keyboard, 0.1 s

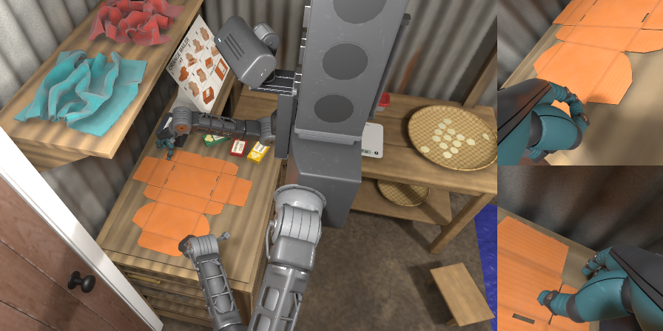R -332 1155 946, 12 99 -7, -88 14 46, 53, tips 57 39 118, 23 111 120, 4 103 128, -13 96 122. L -186 1154 486, 10 99 -9, 71 -14 -69, 0, tips 33 -78 94, 29 -110 122, 5 -40 64, -10 -38 59. Base. Camera 1216, -1 80 60, 100 2 0

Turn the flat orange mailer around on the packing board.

R> x25 thumb -18 18 -12 index 0 -2 2 ring -1 5 -5
